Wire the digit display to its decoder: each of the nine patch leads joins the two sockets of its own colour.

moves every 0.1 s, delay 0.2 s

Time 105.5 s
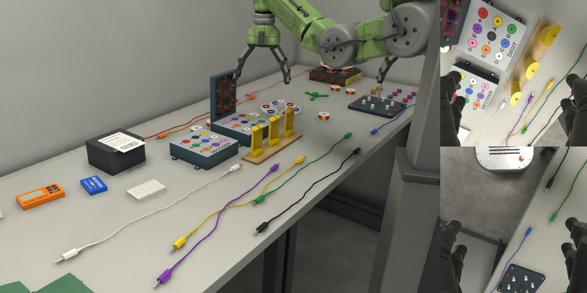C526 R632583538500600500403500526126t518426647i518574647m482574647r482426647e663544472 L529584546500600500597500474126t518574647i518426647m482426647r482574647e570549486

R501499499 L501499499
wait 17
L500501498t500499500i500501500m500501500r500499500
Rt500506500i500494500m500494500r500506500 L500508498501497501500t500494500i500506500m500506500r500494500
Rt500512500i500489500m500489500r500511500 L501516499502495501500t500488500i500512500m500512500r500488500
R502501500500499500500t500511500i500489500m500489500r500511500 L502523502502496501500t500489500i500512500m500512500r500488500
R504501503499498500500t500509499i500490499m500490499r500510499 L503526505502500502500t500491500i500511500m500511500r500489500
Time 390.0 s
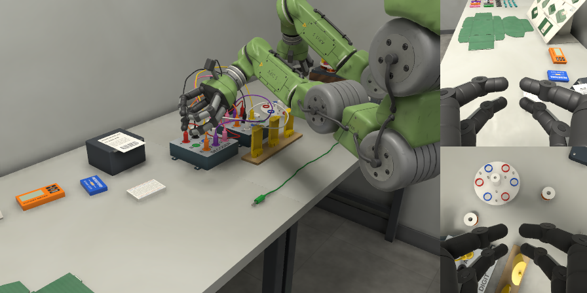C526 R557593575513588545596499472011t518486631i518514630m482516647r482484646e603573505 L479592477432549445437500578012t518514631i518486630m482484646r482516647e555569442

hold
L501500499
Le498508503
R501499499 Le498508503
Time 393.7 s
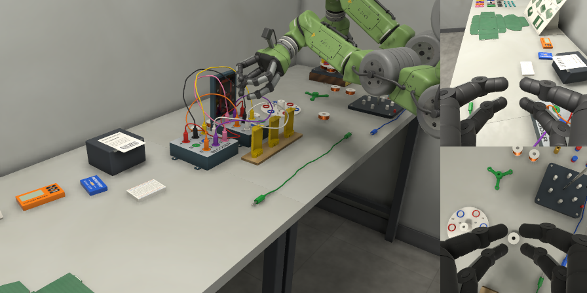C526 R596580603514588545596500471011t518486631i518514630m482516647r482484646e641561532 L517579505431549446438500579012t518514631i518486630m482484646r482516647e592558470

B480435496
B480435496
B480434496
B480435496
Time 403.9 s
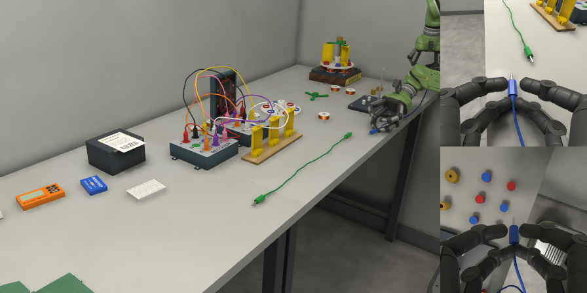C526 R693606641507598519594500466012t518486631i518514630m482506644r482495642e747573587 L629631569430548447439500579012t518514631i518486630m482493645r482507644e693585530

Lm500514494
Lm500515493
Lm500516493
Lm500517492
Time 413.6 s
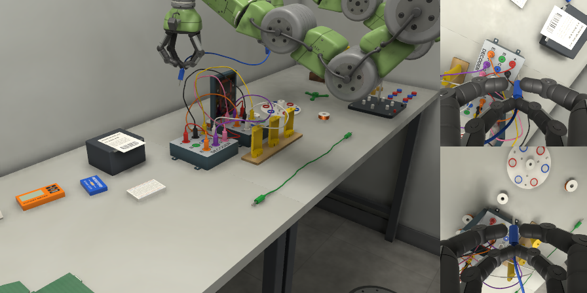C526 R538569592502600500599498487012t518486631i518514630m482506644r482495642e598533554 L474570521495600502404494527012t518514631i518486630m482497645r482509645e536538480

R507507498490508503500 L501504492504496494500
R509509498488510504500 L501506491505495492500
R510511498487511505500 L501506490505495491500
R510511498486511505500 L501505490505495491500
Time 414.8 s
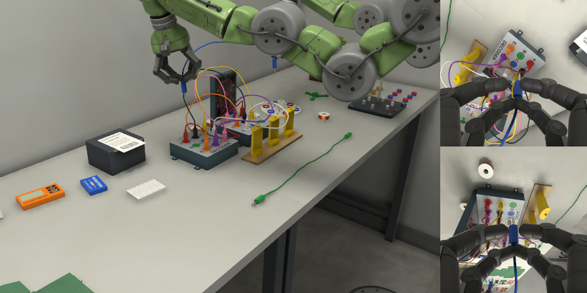C526 R546582588476586455586498450012t518486631i518514630m482506644r482495642e613549562 L475577512525594522403524509012t518514631i518486630m482497645r482509645e529537469

R484522476494491501500 L519522512506499503500
R480522473497488501500 L522523516507500506500
R487514482499492500500e488504498 L515516511505500505500e514537500
R496504493500497500500e494497500 L506504503
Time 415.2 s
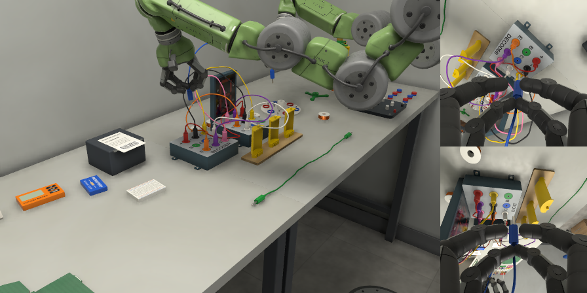C526 R541589581477580445589494455012t518486631i518514630m482506644r482495642e610553562 L480584515524592530403523508012t518514631i518486630m482497645r482509645e534546467

L502499500
hold
hold
hold
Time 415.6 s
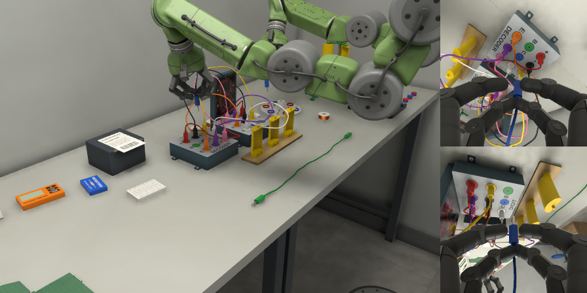C526 R537592576482580442592494462012t518486631i518514630m482506644r482495642e607553561 L483588518520592535402518509012t518514631i518486630m482497645r482509645e538555467

R502499501 L502499500
R503499501
hold
hold
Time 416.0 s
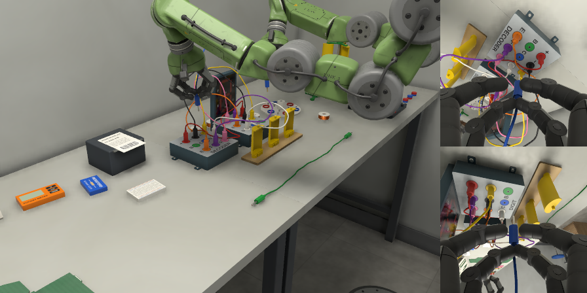C526 R538593577482580442592494462012t518486631i518514630m482506644r482495642e607553561 L483588518521592535402519509012t518514631i518486630m482497645r482509645e538555467

hold
hold
hold
hold
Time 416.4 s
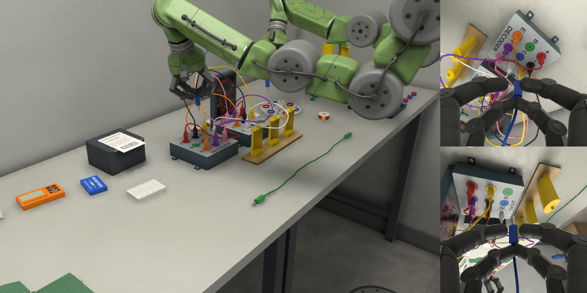C526 R538593577481580442592494462012t518486631i518514630m482506644r482495642e607553561 L484588518520592535402519509012t518514631i518486630m482497645r482509645e538555467

hold
hold
hold
R500504497500497501500 L503505500501500501500
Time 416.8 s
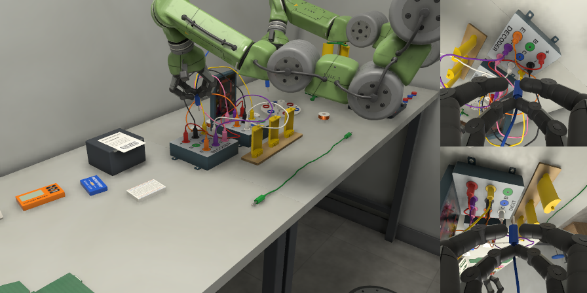C526 R538593577481580442592494462012t518486631i518514630m482506644r482495642e607553561 L484588518521592535402519509012t518514631i518486630m482497645r482509645e538555467

R498510494501494502500 L504513501503500503500
R495516491502491503500 L505521501504500505500
R493519489502489504500 L506525501505500506500
R493519489502490503500 L505526502504500505500
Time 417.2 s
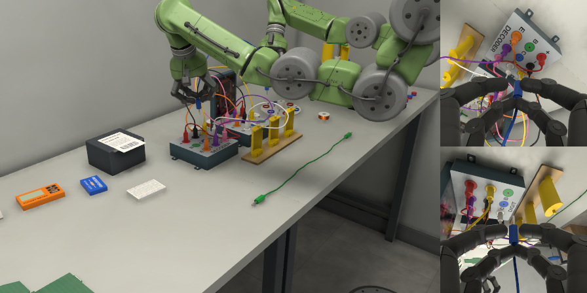C526 R537597575484580442595496469012t518486631i518514630m482506644r482495642e605554561 L484594519517591538401514509012t518514631i518486630m482497645r482509645e541562465

R494517490502491502500 L504524501503499504500
R494515491501492501500 L503522501
R495514492500493501500 L502522500
R495514492500493501500 L501520500
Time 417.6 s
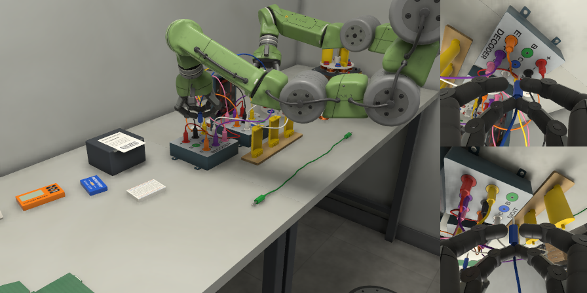C526 R533605570490581442599500483012t518486631i518514630m482506644r482495642e601556560 L486605520511590542401508509012t518514631i518486630m482497645r482509645e546573463

R494512492500494500500 L502517501
R494508493500496500500 L504511503
R495505493 L506505505
R495503492501498500500 L507501507
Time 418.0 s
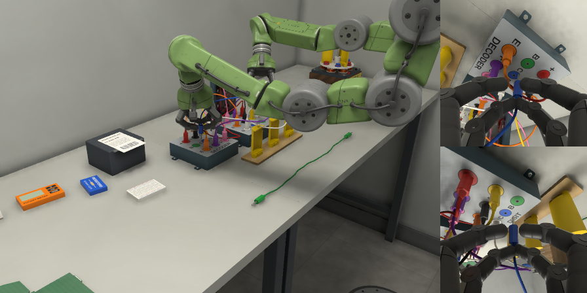C526 R531610568495581441600500492012t518486631i518514630m482506644r482495642e597555560 L486612520512590542401509509012t518514631i518486630m482497645r482509645e547576463

R495503492 L507500507
R495502493500499501500 L506500507
R496503493500499501500 L505500506
R498501496 L504500504
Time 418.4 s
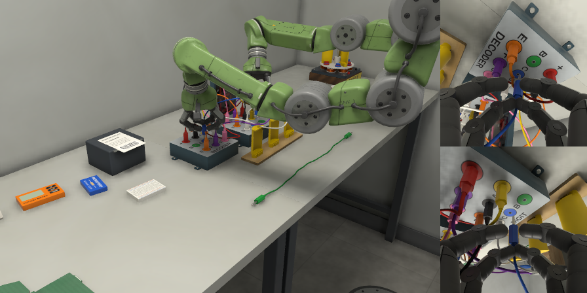C526 R528612565497581441600500494011t518487631i518514630m482506644r482495642e594555559 L488613523511590542401508509012t518514631i518486630m482497645r482509645e548577464

R500500498
R501499499
hold
hold
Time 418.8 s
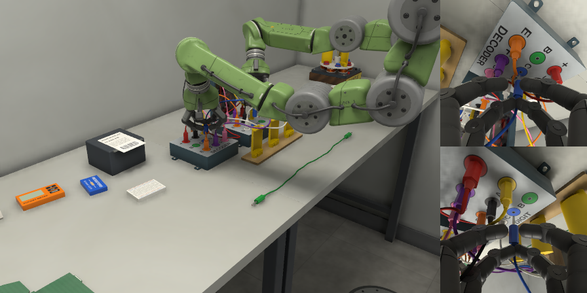C526 R526613563497581441600500495011t518487631i518514630m482506644r482495642e593555558 L489613525511590542401508509012t518514631i518486630m482497645r482509645e549577465

hold
hold
hold
hold
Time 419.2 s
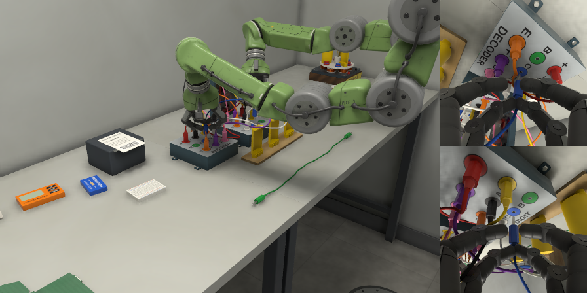C526 R526613563497581441600500495011t518487631i518514630m482506644r482495642e593556558 L489613525511590542401508509012t518514631i518486630m482497645r482509645e549577465

hold
hold
hold
hold
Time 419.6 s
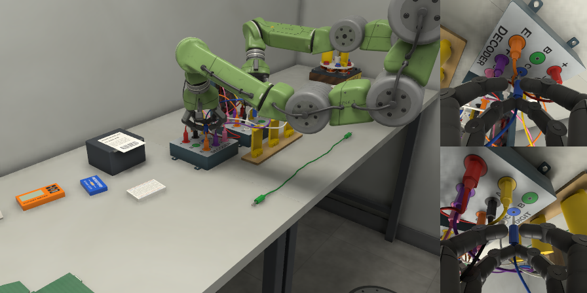C526 R526613563497581441600500495011t518487631i518514630m482506644r482495642e593556558 L489613525511590542401508509012t518514631i518486630m482497645r482509645e549577464

hold
hold
hold
hold
hold
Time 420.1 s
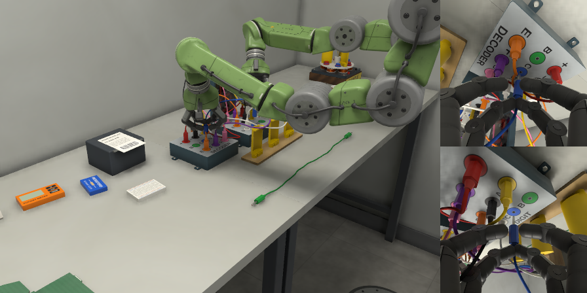C526 R526613563497581441600500495011t518487631i518514630m482506644r482495642e593556558 L489613525511590542401508509012t518514631i518486630m482497645r482509645e549577464

hold
hold
hold
hold
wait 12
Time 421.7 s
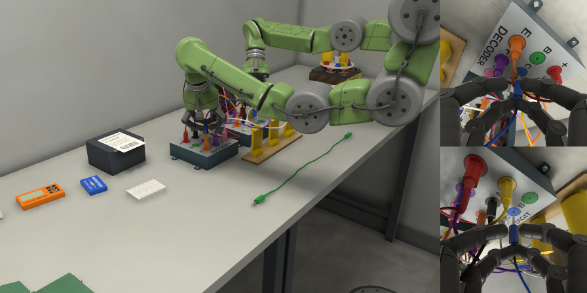C526 R526613563497581441600500495011t518487631i518514630m482506644r482495642e593556558 L489613525511590542401508509012t518514631i518486630m482497645r482509645e549577465

hold
hold
hold
hold
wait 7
